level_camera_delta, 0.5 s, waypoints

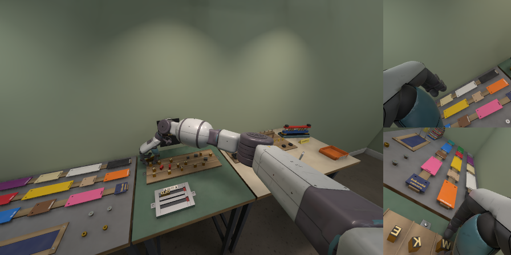R -252 558 577, -4 100 -2, -97 -4 -22, 13, tips 21 35 153, 23 81 155, 8 54 93. L -508 119 182, 0 100 0, 35 0 -94, 119, tips 22 14 152, 30 -130 154, 6 -130 154. Camera 597, 0 48 88, 100 0 0

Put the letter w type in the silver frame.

R500500500500500500489t500506500i501491500m500500499 L500500500
